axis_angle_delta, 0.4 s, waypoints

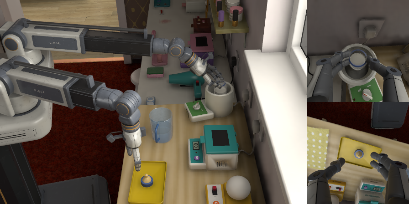R 439 -473 994, -1 1 -100, -6 100 1, 61, tips 0 -40 145, 12 38 147, -12 38 146. L 861 -115 1002, 68 -24 -69, -34 -94 -1, 33, tips 0 25 144, 12 -24 146, -12 -26 146. Camera 392 -1410 1930, 11 79 -60, 98 -19 -7

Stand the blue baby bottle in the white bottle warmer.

right position: 0.0 0.0 0.0; gripper: 6.1; thumb: 0.0 0.0 0.0; index: 0.0 0.0 0.0; middle: 0.0 0.0 0.0
left position: -0.1 0.0 -0.4; gripper: 1.8; thumb: 0.0 -2.7 -1.2; index: 0.0 2.4 -0.9; middle: 0.0 2.2 -0.7
